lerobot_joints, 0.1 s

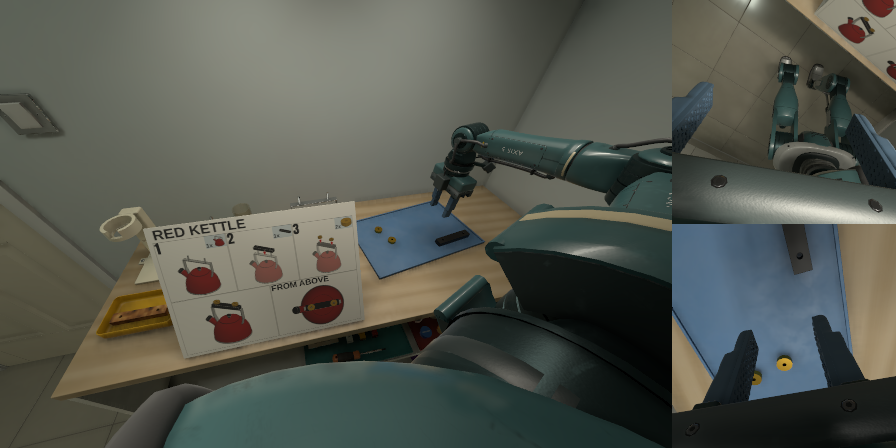R joints 93 92 -102 85 -89 80 -82, 352 -597 147, 1 0 -100, -96 27 -1, 46. L joints -24 138 61 98 137 -104 49, 357 215 499, 0 0 -100, 0 -100 0, 110. Torso joints 432. Base. Head -34 43. Camera 98 -47 565, 60 -41 -68, -57 -82 0
{"right_j1.pos": 93.0, "right_j2.pos": 92.1, "right_j3.pos": -102.3, "right_j4.pos": 84.6, "right_j5.pos": -88.8, "right_j6.pos": 80.1, "right_j7.pos": -81.7, "right_grip.pos": 42, "left_j1.pos": -24.4, "left_j2.pos": 137.6, "left_j3.pos": 60.9, "left_j4.pos": 98.3, "left_j5.pos": 137.3, "left_j6.pos": -103.5, "left_j7.pos": 49.3, "left_grip.pos": 100, "t1.pos": 431.6, "forward.pos": 0.0, "left.pos": 0.0, "turn_left.pos": 0.0, "pan.pos": -34.4, "tilt.pos": 43.0}

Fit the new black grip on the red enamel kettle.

{"right_j1.pos": 89.0, "right_j2.pos": 93.7, "right_j3.pos": -105.0, "right_j4.pos": 79.0, "right_j5.pos": -86.4, "right_j6.pos": 73.8, "right_j7.pos": -90.0, "right_grip.pos": 42, "left_j1.pos": -24.4, "left_j2.pos": 137.7, "left_j3.pos": 60.9, "left_j4.pos": 98.3, "left_j5.pos": 137.3, "left_j6.pos": -103.5, "left_j7.pos": 49.3, "left_grip.pos": 100, "t1.pos": 431.6, "forward.pos": 0.0, "left.pos": 0.2, "turn_left.pos": 0.0, "pan.pos": -34.4, "tilt.pos": 43.0}
